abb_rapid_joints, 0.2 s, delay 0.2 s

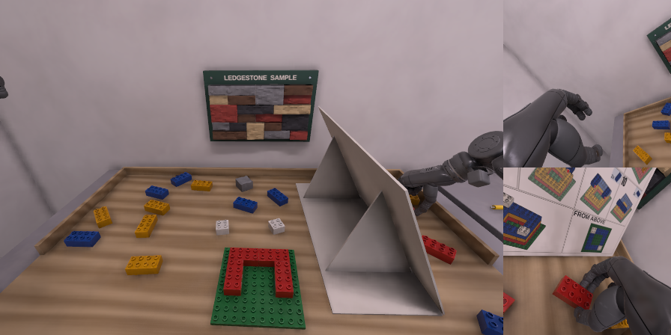R joints 101 40 -80 30 114 -78 -62, 672 -403 34, 0 1 -100, 65 76 1, 29, tips 15 23 124, 24 67 125, 6 67 125, -10 40 66, -21 39 60. L joints 120 65 -49 118 58 -109 50, 449 364 360, 49 18 -85, -80 -30 -53, 50, tips 15 -14 124, 23 -80 126, 6 -80 126, -10 -40 66, -22 -40 59. Torso joints 178. Base. Camera 176 4 426, 88 4 -48, 4 -100 -1
T_ROB_R: MoveAbsJ [101.1,40.3,-79.8,30.3,113.6,-77.8,-61.7], vmax, fine, tool0;
T_ROB_R: g_MoveTo 29.2;
T_ROB_R: Set_thumb [14.9,22.9,124.4];
T_ROB_R: Set_index [24.2,67.4,125.5];
T_ROB_R: Set_middle [6.3,66.9,125.5];
T_ROB_R: Set_ring [-9.7,40.2,65.8];
T_ROB_R: Set_little [-21.4,39.4,59.6];
T_ROB_L: MoveAbsJ [120.5,64.8,-49.4,117.9,58.4,-108.8,50.3], vmax, fine, tool0;
T_ROB_L: g_MoveTo 50.2;
T_ROB_L: Set_thumb [15.2,-14.4,124.2];
T_ROB_L: Set_index [23.3,-79.6,125.8];
T_ROB_L: Set_middle [6.1,-79.5,125.5];
T_ROB_L: Set_ring [-9.8,-39.9,65.8];
T_ROB_L: Set_little [-21.5,-39.5,59.2];
Set_torso [178.3];
Set_base [0.0,0.0,0.0];

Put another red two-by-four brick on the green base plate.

T_ROB_R: MoveAbsJ [104.8,42.0,-79.4,34.4,112.0,-80.6,-57.4], vmax, fine, tool0;
T_ROB_R: g_MoveTo 12.5;
T_ROB_R: Set_thumb [16.7,38.7,120.4];
T_ROB_R: Set_index [23.1,61.1,123.5];
T_ROB_R: Set_middle [5.8,59.9,122.2];
T_ROB_R: Set_ring [-9.7,40.2,62.8];
T_ROB_R: Set_little [-21.4,39.4,57.6];
T_ROB_L: MoveAbsJ [120.5,64.8,-49.4,118.0,58.4,-108.9,50.3], vmax, fine, tool0;
T_ROB_L: g_MoveTo 50.1;
T_ROB_L: Set_thumb [15.2,-14.5,124.2];
T_ROB_L: Set_index [23.7,-80.0,125.9];
T_ROB_L: Set_middle [6.2,-79.9,125.8];
T_ROB_L: Set_ring [-9.8,-40.2,65.7];
T_ROB_L: Set_little [-21.3,-39.6,59.1];
Set_base [0.0,-0.1,0.0];
